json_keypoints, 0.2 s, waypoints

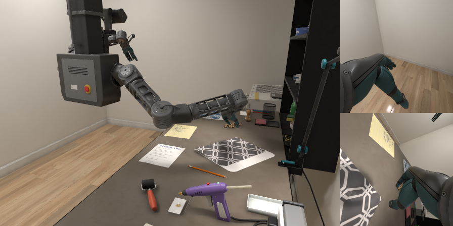R 270 -741 93, 50 -26 -83, 45 89 -1, 29, tips 15 17 124, 15 78 126, 6 44 73, -10 41 66. L 558 130 386, 42 -31 -85, -61 -80 0, 96, tips 15 12 123, 21 -106 124, 4 -106 125, -13 -107 122. Base. Camera -948 -1053 514, 83 48 -29, 50 -87 0
{"right": {"points": [209.6, -710.6, 192.3, 258.7, -763.3, 93.2, 280.7, -719.6, 93.0], "thumb": [15.1, 16.7, 124.5], "index": [14.9, 77.7, 125.6], "middle": [6.2, 43.6, 73.3], "ring": [-10.0, 40.6, 66.0]}, "left": {"points": [507.6, 167.5, 488.8, 522.5, 83.5, 386.4, 592.7, 175.9, 386.5], "thumb": [15.0, 12.0, 123.1], "index": [21.1, -105.6, 124.2], "middle": [3.9, -106.2, 125.3], "ring": [-12.6, -106.9, 121.5]}, "base": [0.0, 0.0, 0.000]}

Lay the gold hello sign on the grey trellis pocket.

{"right": {"points": [259.6, -695.8, 192.3, 309.0, -748.2, 93.2, 330.8, -704.0, 93.0], "thumb": [15.1, 15.9, 124.6], "index": [14.5, 77.8, 125.7], "middle": [6.2, 43.6, 73.8], "ring": [-10.0, 40.6, 66.1]}, "left": {"points": [507.7, 167.4, 489.0, 522.6, 83.4, 386.6, 592.8, 175.7, 386.7]}, "base": [-0.2, 0.0, 0.000]}
